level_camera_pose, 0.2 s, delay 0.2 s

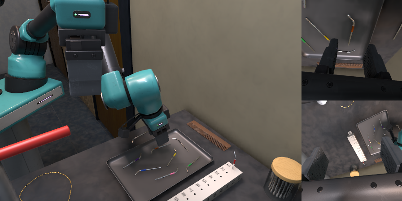R -100 138 306, -10 99 -4, -32 0 95, 94. L 24 470 548, 23 97 12, -43 -1 90, 46. Camera 530, 0 53 85, 100 0 0
R475535326490599496468500595094 L506617387523597512457499590046

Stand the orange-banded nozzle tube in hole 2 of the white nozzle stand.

R472532326487599495459500591094
